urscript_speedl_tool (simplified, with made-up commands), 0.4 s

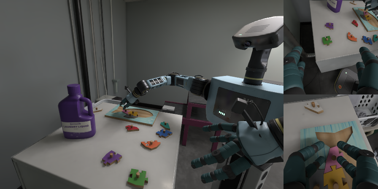R -116 392 887, -59 74 33, 49 0 87, 25, tips 19 -21 131, 19 21 131, -19 21 131, -19 -21 131. L 167 232 266, -62 64 46, 53 -10 84, 112, tips 19 66 131, 19 -66 131, -19 -66 131, -19 66 131. Base. Camera 464, 1 33 95, 100 -2 0

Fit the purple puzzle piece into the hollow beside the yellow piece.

right: speedl(in_tool([-0.066, -0.204, -0.083, -0.06, -0.11, 0.06]), a=5)
right: rq_move(197)
right: set_thumb([0.000, 0.000, 0.000])
right: set_index([0.000, 0.000, 0.000])
right: set_middle([0.000, 0.000, 0.000])
right: set_ring([0.000, 0.000, 0.000])
left: speedl(in_tool([0.000, -0.001, 0.001, 0.00, 0.00, 0.00]), a=5)
left: rq_move(0)
left: set_thumb([0.000, 0.000, 0.000])
left: set_index([0.000, 0.000, 0.000])
left: set_middle([0.000, 0.000, 0.000])
left: set_ring([0.000, 0.000, 0.000])
set_base([0.000, 0.000, 0.000])
